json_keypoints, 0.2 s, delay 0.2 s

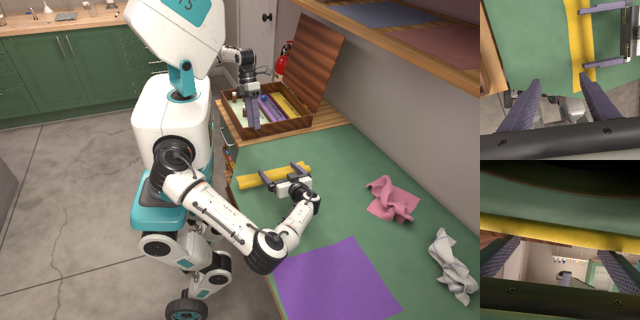R 383 46 32, -27 93 -26, -96 -28 -1, 128. L 300 170 159, 12 -40 -91, 25 -87 42, 64. Base. Camera 215 -790 812, 2 75 -66, 100 -4 -1
{"right": {"points": [415.4, -65.8, 62.5, 454.3, 66.3, 32.3, 312.3, 24.9, 30.8]}, "left": {"points": [285.3, 218.0, 267.9, 310.0, 133.1, 176.7, 289.1, 206.0, 141.5]}, "base": [0.0, 0.0, 0.000]}

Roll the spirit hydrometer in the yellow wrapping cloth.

{"right": {"points": [416.4, -67.0, 58.4, 455.4, 65.0, 28.2, 313.3, 23.7, 26.5]}, "left": {"points": [285.3, 217.9, 267.9, 310.0, 133.0, 176.6, 289.1, 205.9, 141.4]}, "base": [-0.1, 0.0, 0.000]}
